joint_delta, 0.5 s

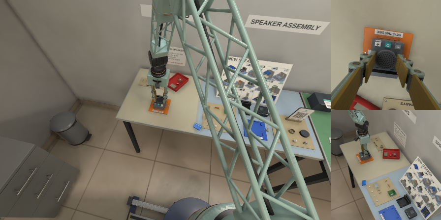R joints -32 57 99 0 24 31, 711 422 75, 0 0 -100, -1 100 0, 50. Torso joints 282. Base. Camera 51 227 901, 57 13 -81, 23 -97 0

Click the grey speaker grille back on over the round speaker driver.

R500499499502504497567 B500500500
